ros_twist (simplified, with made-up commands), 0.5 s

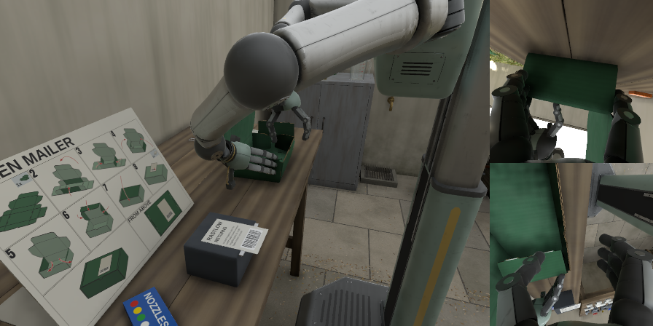R 347 -20 116, -21 24 -95, -98 -6 20, 85, tips 0 -52 145, 23 51 147, 0 50 146, -23 50 146. L 441 97 59, -17 -82 -55, 98 -11 -13, 126, tips 0 76 145, 23 -74 147, 0 -75 146, -23 -75 146. Base. Camera 168 901 460, 31 -85 -43, -94 -34 -1

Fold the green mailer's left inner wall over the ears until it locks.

right_twist: {linear: {x: -0.034, y: 0.102, z: -0.087}, angular: {x: 0.12, y: 0.10, z: -0.07}}
right_gripper: {position: 0.085}
right_thumb: {thumb_x: 0.000, thumb_y: 0.000, thumb_z: 0.000}
right_index: {index_x: 0.000, index_y: 0.000, index_z: 0.000}
right_middle: {middle_x: 0.000, middle_y: 0.000, middle_z: 0.000}
right_ring: {ring_x: 0.000, ring_y: 0.000, ring_z: 0.000}
left_twist: {linear: {x: 0.000, y: 0.000, z: 0.000}, angular: {x: 0.00, y: 0.00, z: 0.00}}
left_gripper: {position: 0.126}
left_thumb: {thumb_x: 0.000, thumb_y: 0.000, thumb_z: 0.000}
left_index: {index_x: 0.000, index_y: 0.000, index_z: 0.000}
left_middle: {middle_x: 0.000, middle_y: 0.000, middle_z: 0.000}
left_ring: {ring_x: 0.000, ring_y: 0.000, ring_z: 0.000}
cmd_vel: {linear: {x: 0.000, y: 0.000}, angular: {z: 0.000}}
